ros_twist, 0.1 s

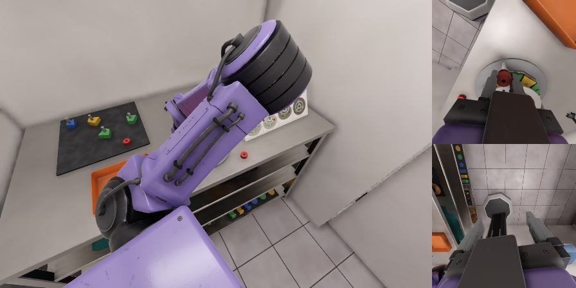R 388 -170 385, 0 0 -100, 0 -100 0, 94. L 284 463 98, 0 0 -100, -25 97 0, 30. Base. Head 52 48. Camera 99 62 628, 41 53 -74, 79 -62 0

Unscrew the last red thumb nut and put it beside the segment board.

right_twist: {linear: {x: 0.000, y: 0.000, z: 0.000}, angular: {x: 0.00, y: 0.00, z: 0.00}}
right_gripper: {position: 0.094}
left_twist: {linear: {x: 0.000, y: 0.000, z: 0.016}, angular: {x: 0.00, y: 0.00, z: 0.00}}
left_gripper: {position: 0.000}
cmd_vel: {linear: {x: 0.000, y: 0.000}, angular: {z: 0.00}}
head: {pan: 0.00, tilt: 0.00}
